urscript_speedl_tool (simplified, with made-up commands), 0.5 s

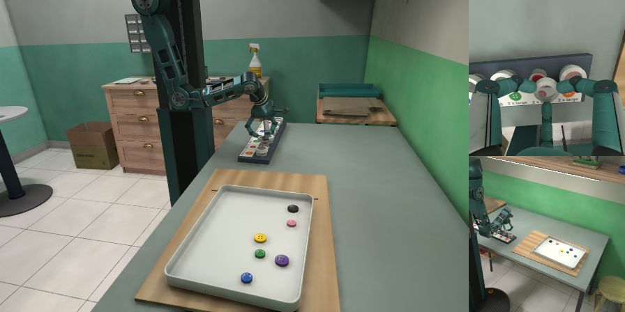R 99 434 1144, -1 100 0, -78 -1 -63, 36, tips 0 -27 136, 22 13 136, -23 13 136. Base. Camera 509, -2 41 91, 100 4 0

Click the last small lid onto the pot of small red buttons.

speedl(in_tool([-0.009, -0.025, 0.013, 0.00, 0.00, 0.00]), a=5)
rq_move(218)
set_thumb([0.000, 0.000, 0.000])
set_index([0.000, 0.000, 0.000])
set_middle([0.000, 0.000, 0.000])
set_base([0.000, 0.000, 0.000])
